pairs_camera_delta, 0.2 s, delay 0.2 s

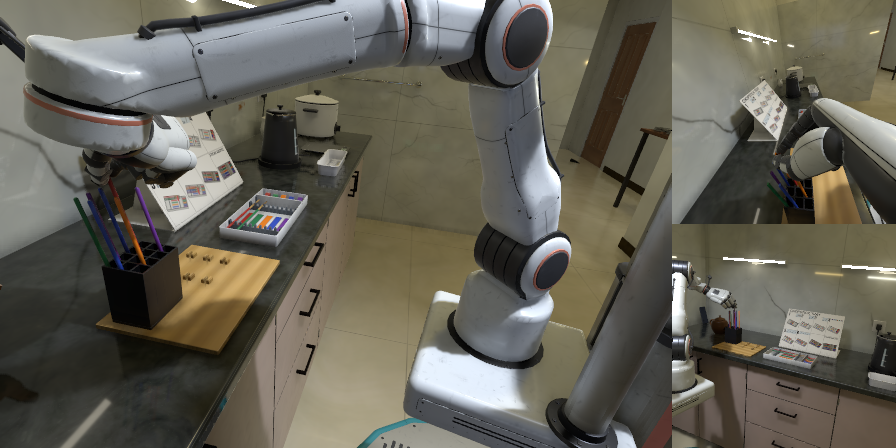R -333 -77 558, -68 43 60, 37 -50 78, 0, tips 21 54 177, 23 77 178, 9 64 89, -14 61 80, -31 60 73. Base. Camera 1309, 9 -90 -42

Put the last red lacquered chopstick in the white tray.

position x=-5 y=-48 z=-28 rotation rx=+0.1 ry=-0.1 rz=+0.1 thumb thumb_x=+1 thumb_y=+7 thumb_z=-2 index index_x=+1 index_y=-7 index_z=-2 middle middle_x=+0 middle_y=+0 middle_z=+0 ring ring_x=+0 ring_y=+1 ring_z=-1 little little_x=+1 little_y=+0 little_z=+0 | base forward=+0 left=+0 turn_left=+0.0
